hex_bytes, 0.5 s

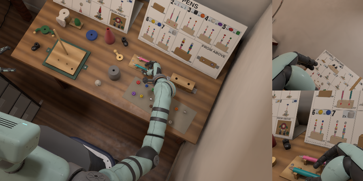R 33 1333 517, -64 71 31, 44 0 90, 12, tips 13 22 105, 13 57 105, 5 37 63. L -519 1159 490, 94 1 34, 34 9 -94, 81, tips 13 10 103, 18 -89 104, 3 -89 105. Base. Camera 1368, -1 96 29, 100 1 0

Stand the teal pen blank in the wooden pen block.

7C4800875800800800D97800800800800800800800800800800800800800800800000800800800800800800800800800800800800
